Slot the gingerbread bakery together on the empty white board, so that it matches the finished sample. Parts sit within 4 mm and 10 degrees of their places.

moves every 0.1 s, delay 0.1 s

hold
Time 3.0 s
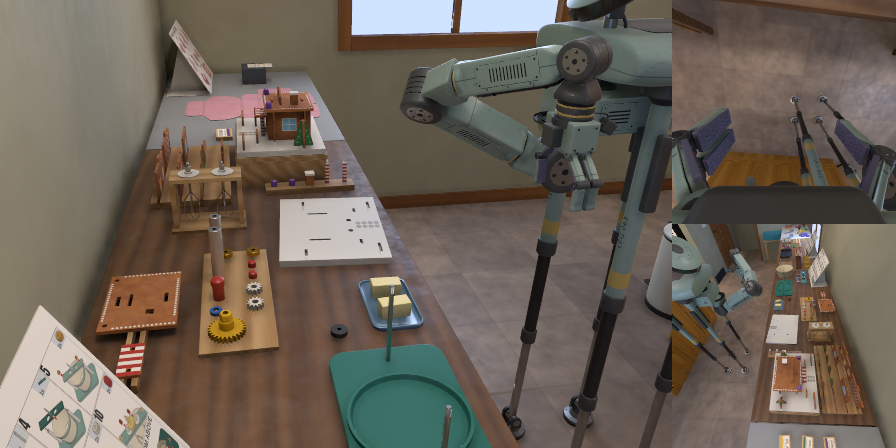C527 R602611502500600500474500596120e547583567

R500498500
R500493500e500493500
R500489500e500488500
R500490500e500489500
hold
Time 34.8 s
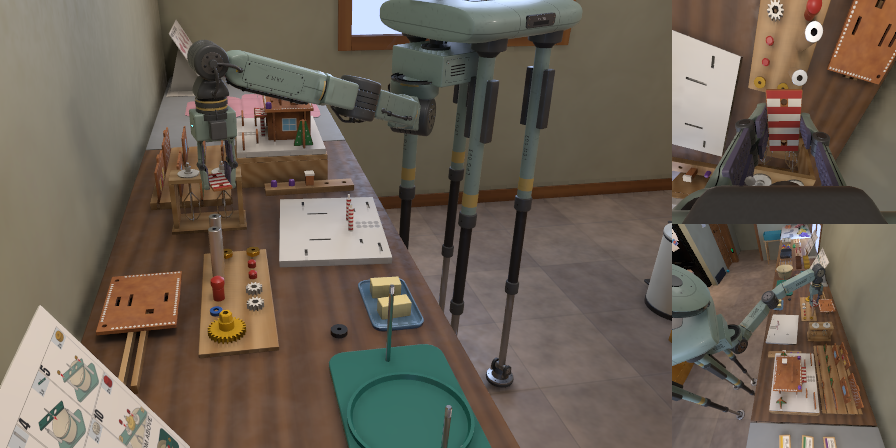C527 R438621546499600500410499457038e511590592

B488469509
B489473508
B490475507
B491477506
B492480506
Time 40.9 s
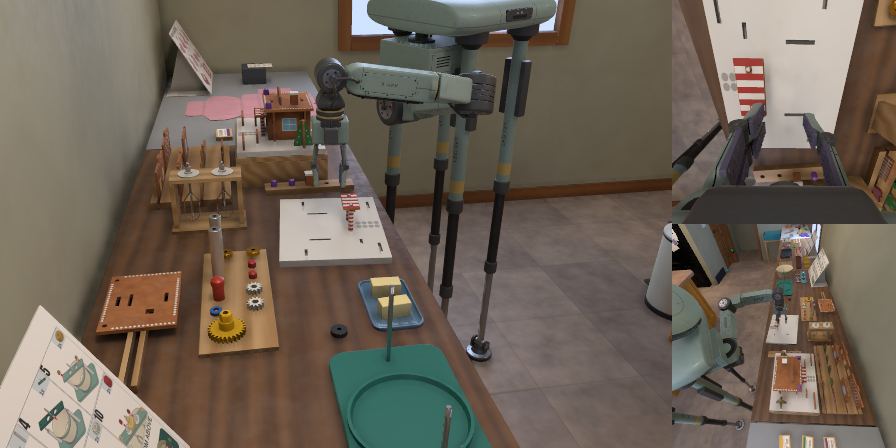C527 R490637590499600500401499490041e578591607

R450498528
R449501528500499500500
R449502528500498500500
R448503529
R450504528500498501500
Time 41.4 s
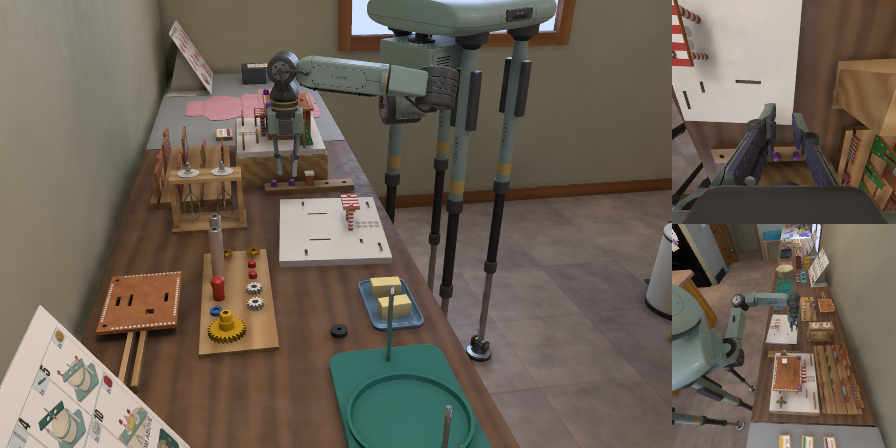C527 R464638604500600500401500487020e554587603

R449505529
R450507528500498501500
R449509528
R449511528499499501500e449500510
R452514527499499501500
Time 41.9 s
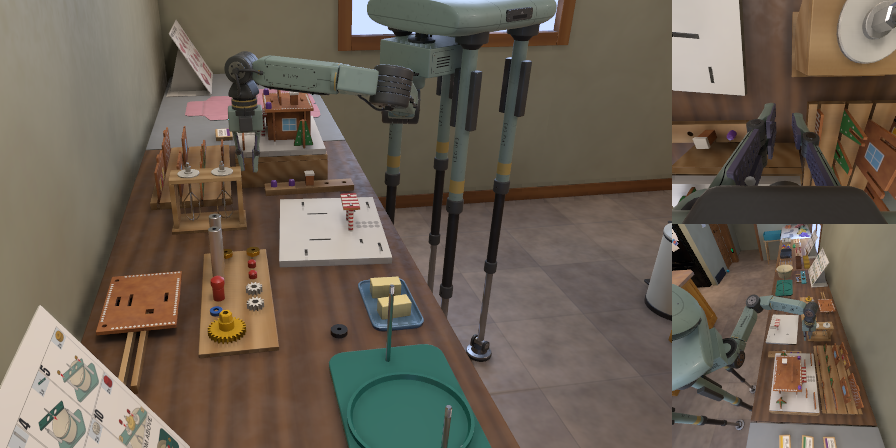C527 R437642619500600500401500484020e526587605

R457516524500498501500
R467520518
R479524511
R491518504
R498509501
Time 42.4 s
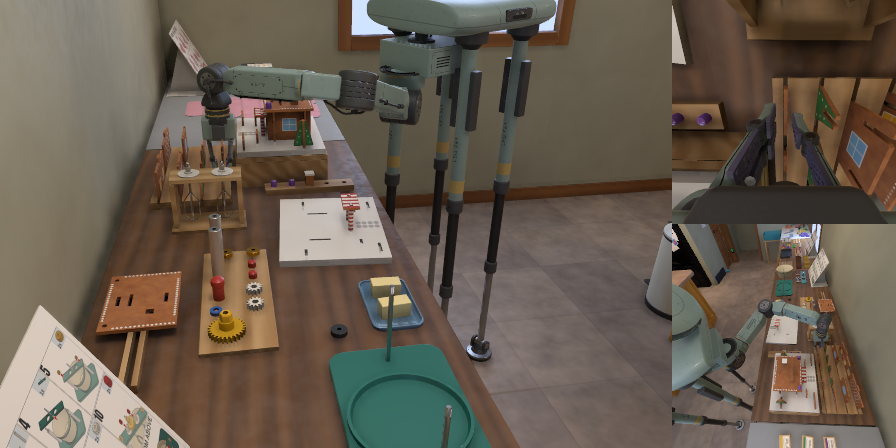C527 R423651628500600500402500482020e511592609

hold
hold
hold
hold
R499510500
R499519501
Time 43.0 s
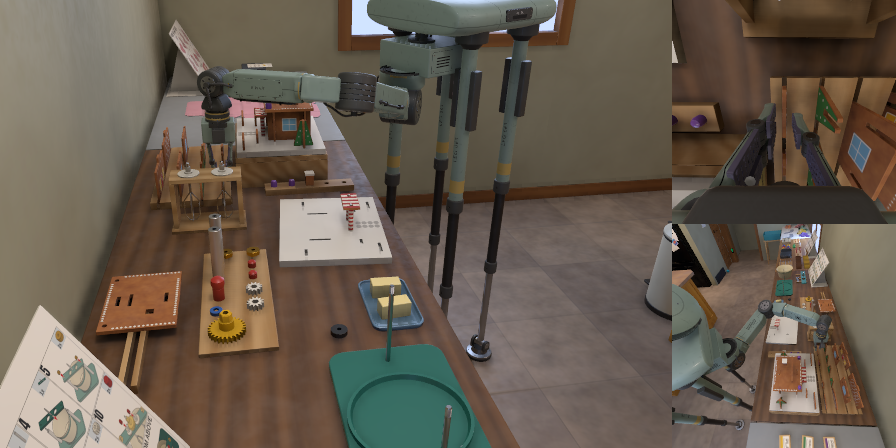C527 R423652628499600500402499482020e511592608

R499522501
R500517501
R500510500
R500504500
hold
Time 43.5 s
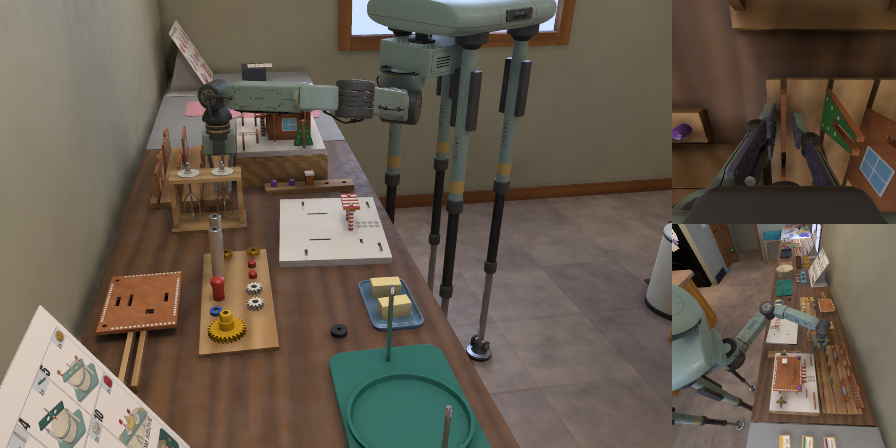C527 R422660628499600500402499482020e511596607

R500500500500500499479
hold
hold
hold
hold
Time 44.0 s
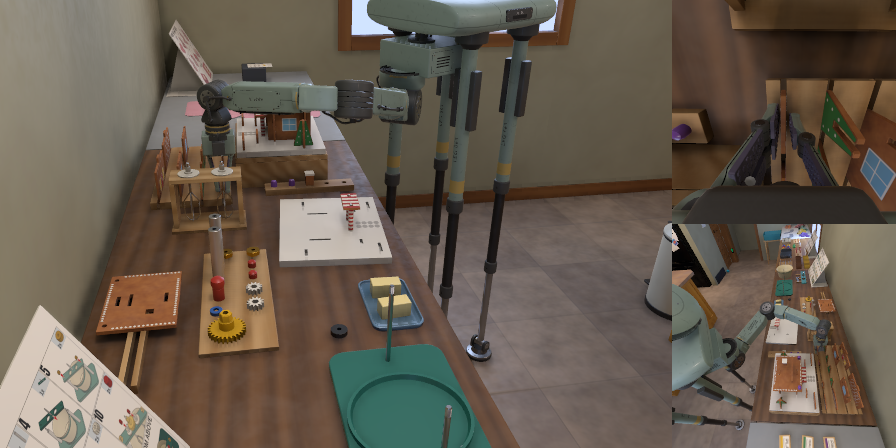C527 R422660628500600500402500482006e510596608

hold
hold
hold
hold
hold
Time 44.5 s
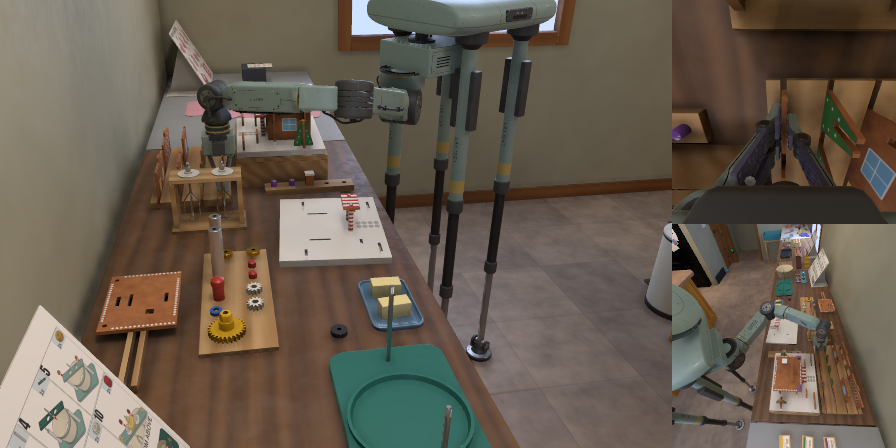C527 R422660628500600500402500482005e510596608

R500484500
R501467500
R504453497
R509447493
R517448487500500500500
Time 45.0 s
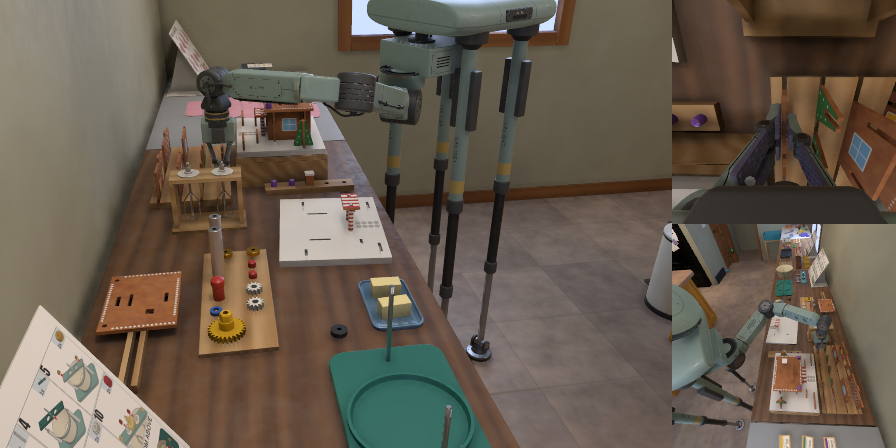C527 R423646627500600500402500482005e513588609

R525452482
R532459476
R537465472500501499500
R542472469
R544478468500501499500
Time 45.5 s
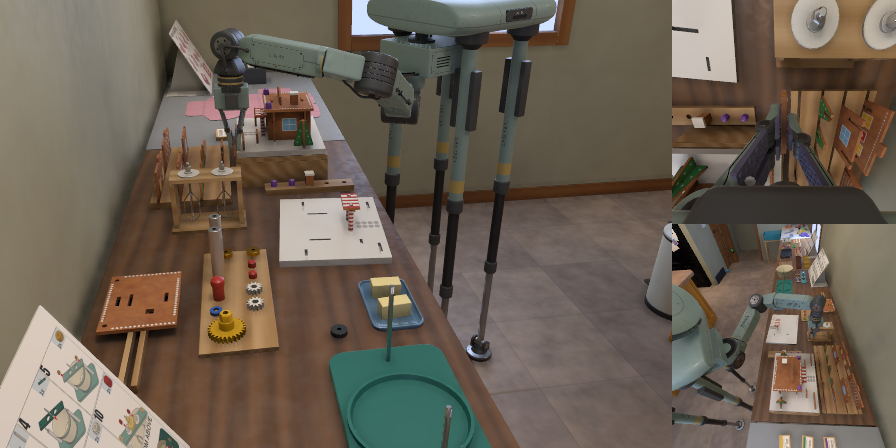C527 R438624616499600499401499483005e529580608

R545483466500501499500
R545487466500502499500
R547492465e543499498
R547495465
R548498465500501500500
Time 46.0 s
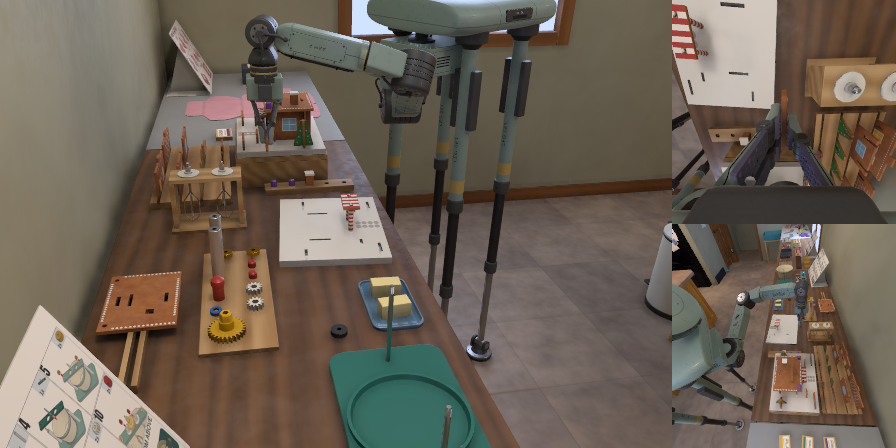C527 R462617599499600499401499485005e552579606

R547501466
R548505464500502499500
R547507465
R546510466500501499500
R545512466500501500500
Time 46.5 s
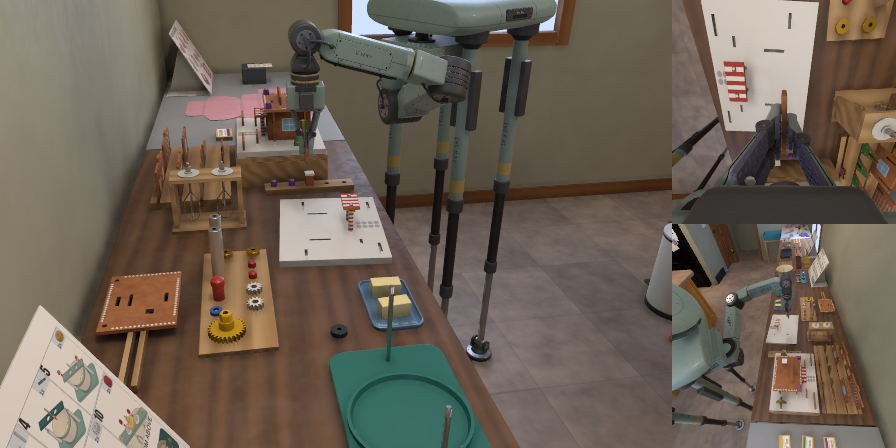C527 R487618581500600499401499488005e571585607

R545515466500501500500
R545518467
R544523468500501499500
R541527470
R538533471499501499500e522507509
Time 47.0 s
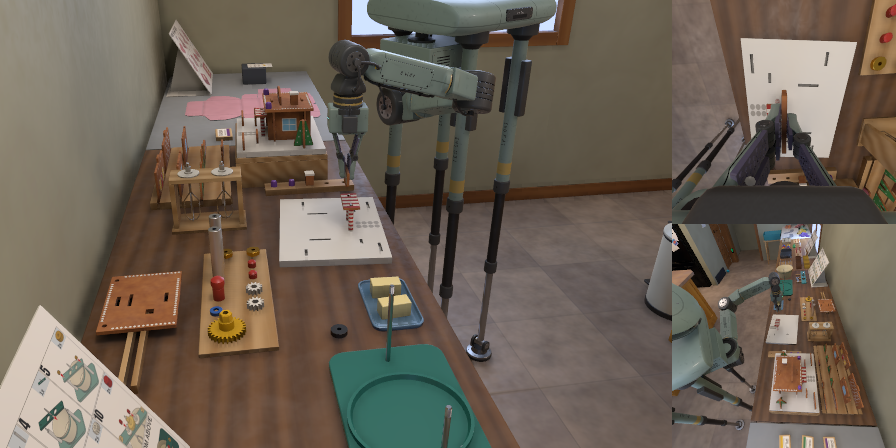C527 R510628564500600500401500490005e585594609

R535537474499501500500e521504510
R529541479e517510506
R521544485
R511540491500501500500
R505532496
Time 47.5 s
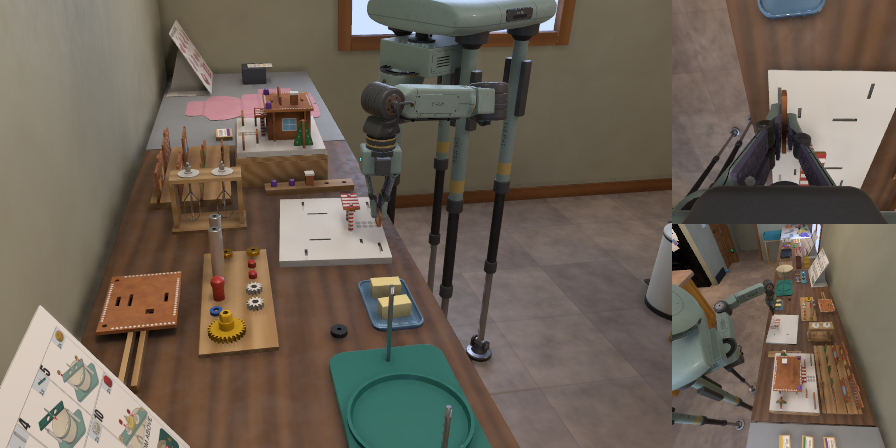C527 R525648553500600500400500491005e593601611

R501518499
hold
hold
hold
hold
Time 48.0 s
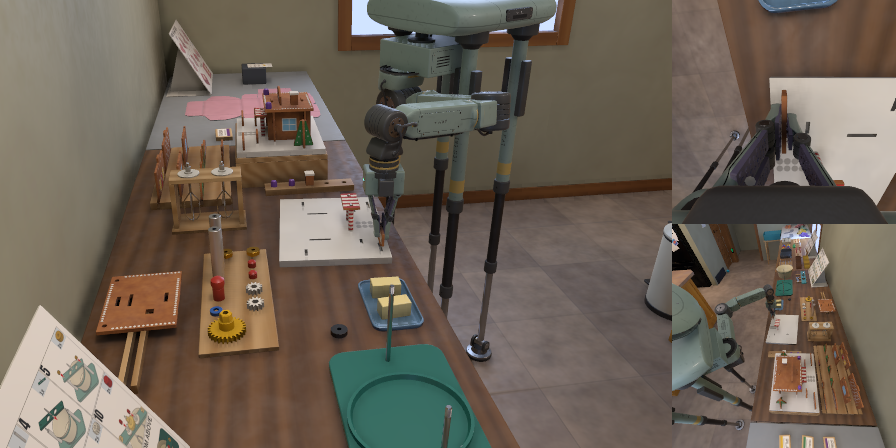C527 R526655552500600500400500491005e594603611

R500500500
R500502500
R500505500
R500506500
R500506500
R500506500
R500506500
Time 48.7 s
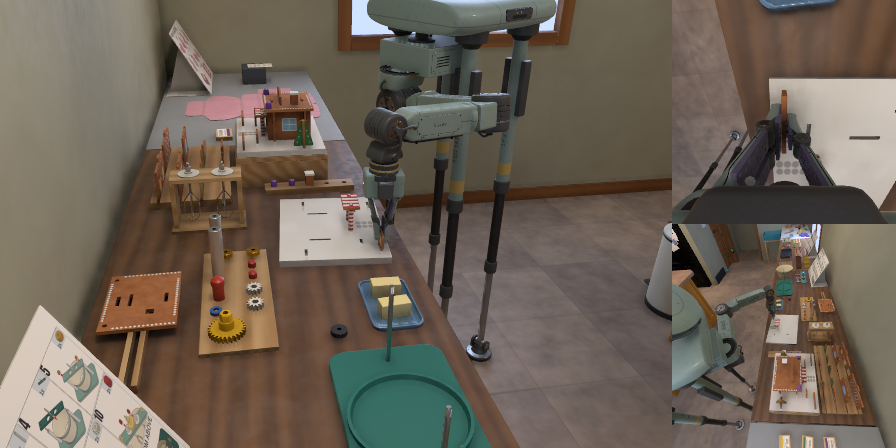C527 R526657552500600500400500491005e594605611

R500506500
R500506501
R500506501
hold
hold
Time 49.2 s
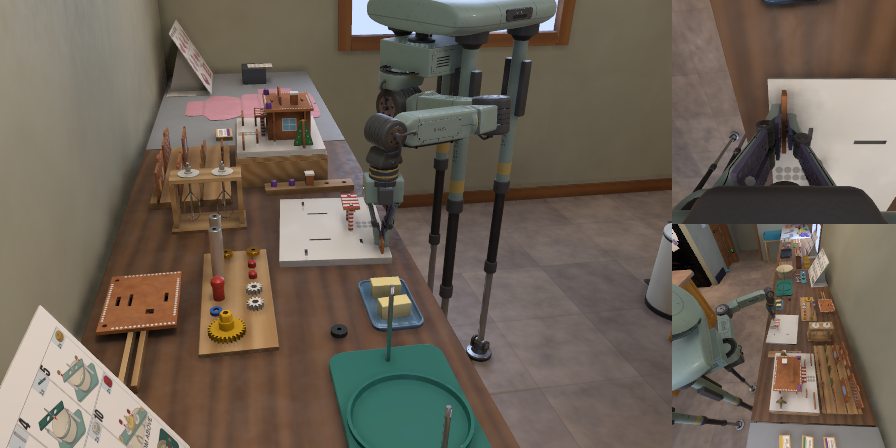C527 R526660553500600500400500491005e595606611

R500501499500500500515
hold
hold
hold
hold
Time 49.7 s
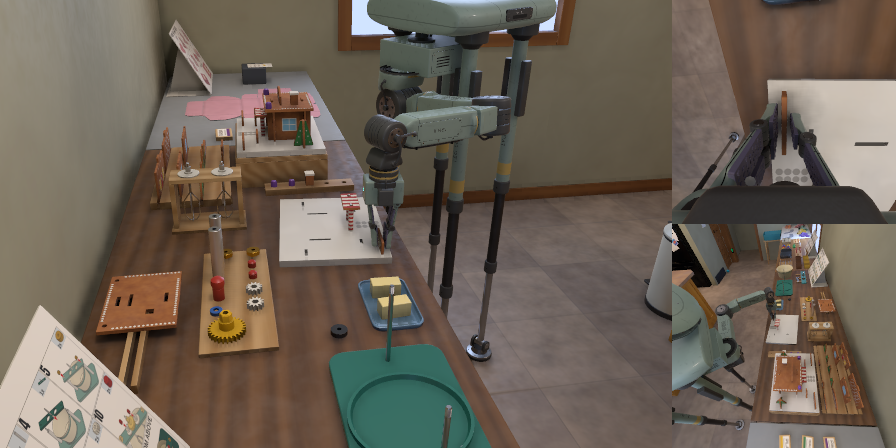C527 R526660552500600500400500491021e595606611

R500490501
R500475501
R492464505
R478462513
R466467522500499499500
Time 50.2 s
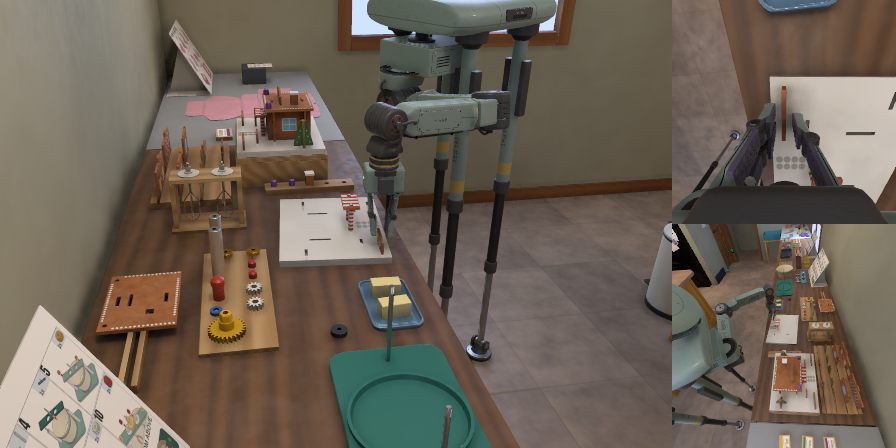C527 R523650554499600499400499491021e592600611

R459472527
R456478531500499500500
R455482532
R456484533
R456486535
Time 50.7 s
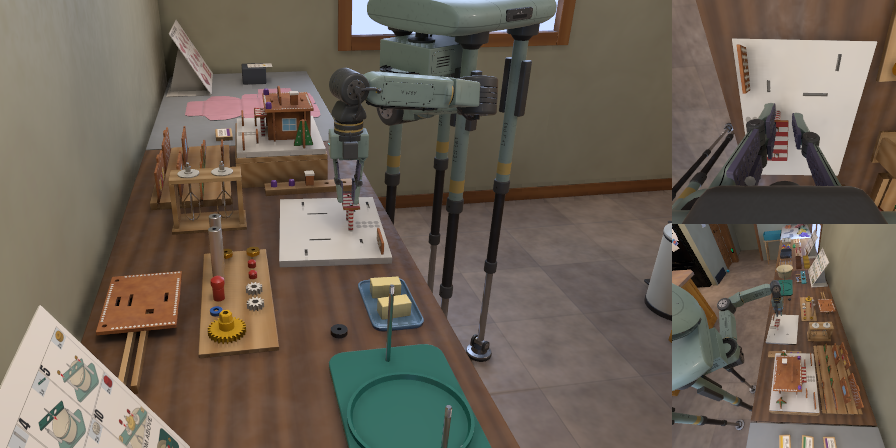C527 R502637568500600499401500490021e581592608

R456487535500499500500
R457489536
R457489538
R458491539501499501500
R459491540
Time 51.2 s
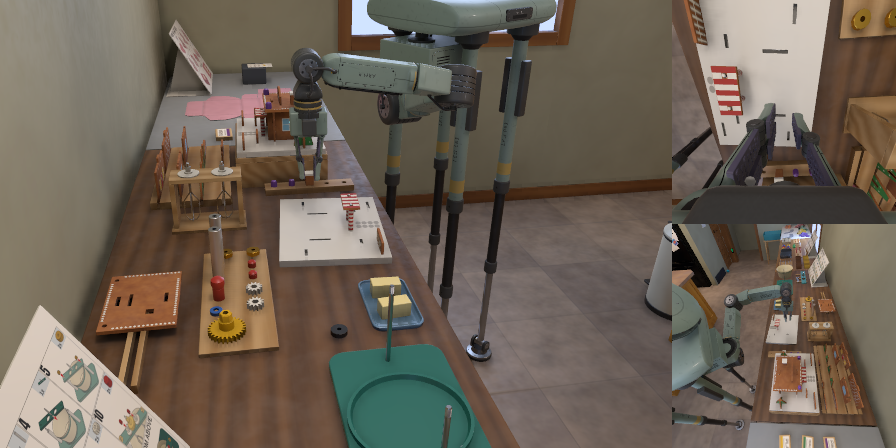C527 R480631587500600499401500489021e565585605

R460492541e466487501
R461493541500499500500e465490501
R462494543e461502496
R463494543e461504497
R464495544
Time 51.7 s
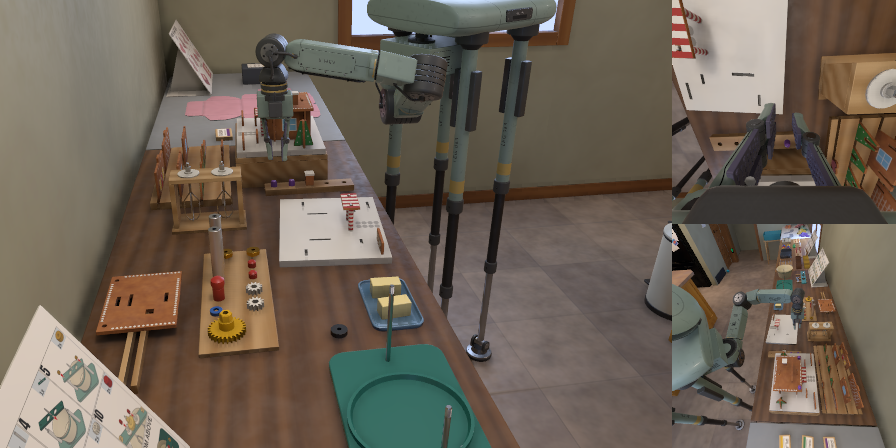C527 R459627609500600499401500487021e546583604

R465496545500499501500
R467497545
R467498548e456505506
R468499548501499500500e455508507
R469500549
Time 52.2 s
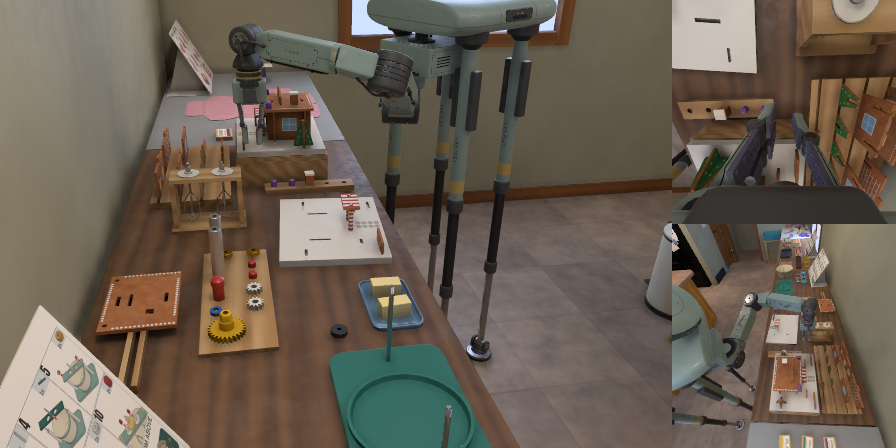C527 R441625632500600499401500486021e524582608

R470500549
R473501550500499501500
R474502550
R475504551e458510519
R476505551e458513521
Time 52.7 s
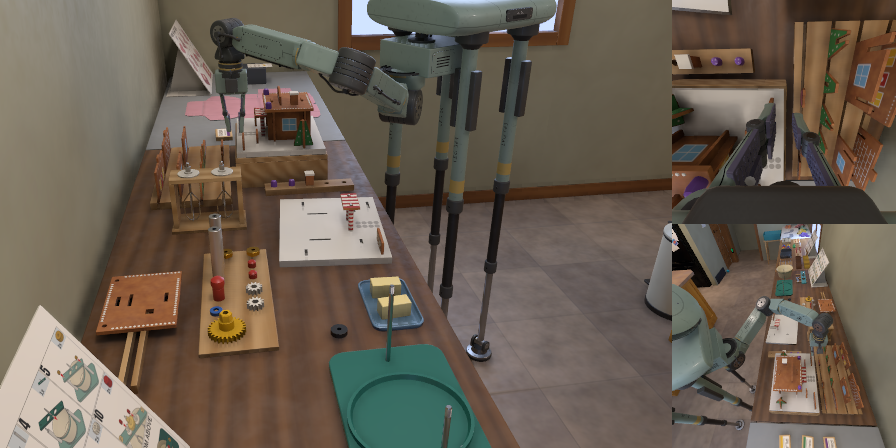C527 R426626658500600499401500484021e502582618

R477507552500499500500e461508525
R478508553
R480510553500499501500
R481514552
R482518551
